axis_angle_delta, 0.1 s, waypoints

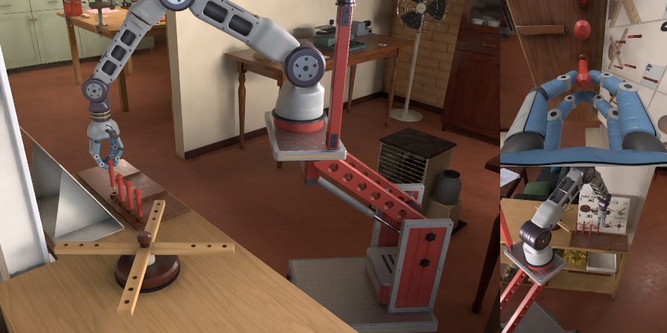R 850 22 875, 0 0 -100, 80 60 0, 11, tips 19 -13 146, 18 14 146, -18 6 147, -18 -5 147. Base. Camera 471 1413 1548, -6 -89 -45, -100 6 1

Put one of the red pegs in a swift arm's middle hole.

position: 0.0 0.4 2.0; rotation: -0.22 -0.25 -0.94 0.5; gripper: 0.0; thumb: 0.0 1.0 -0.4; index: 0.0 -1.5 -0.7; middle: 0.0 -1.7 -0.8; ring: 0.0 1.8 -0.9
base: 0.0 0.0 0.0
